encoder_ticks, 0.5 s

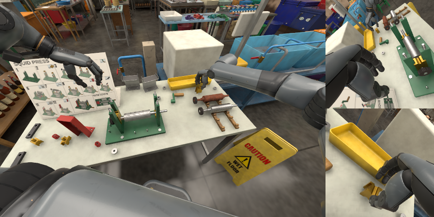R joints 86 43 -91 73 86 -39 21, 742 -77 861, 0 -1 -100, 85 53 0, 39, tips 17 19 123, 26 75 124, 6 74 124, -15 75 121. L joints -40 86 63 121 122 -79 -29, 402 390 1040, 0 0 -100, -64 77 0, 32, tips 16 -22 123, 26 -71 125, 6 -71 125, -15 -71 121. Torso joints 559. Base. Head 14 50. Camera 125 19 1309, 62 16 -77, 25 -97 0
3026,2537,1017,2877,3028,1605,2285,39,17,19,123,26,75,124,6,74,124,-15,75,121,1588,3027,2770,3421,3439,1153,1721,32,16,-22,123,26,-71,125,6,-71,125,-15,-71,121,559,0,0,2048,2211,2619

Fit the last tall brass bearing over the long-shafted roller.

3003,2523,1012,2863,3009,1626,2290,39,17,19,123,26,75,125,6,75,124,-16,75,121,1588,3027,2770,3421,3439,1153,1721,33,16,-23,123,26,-72,125,6,-71,125,-15,-71,121,559,0,0,2048,2211,2619
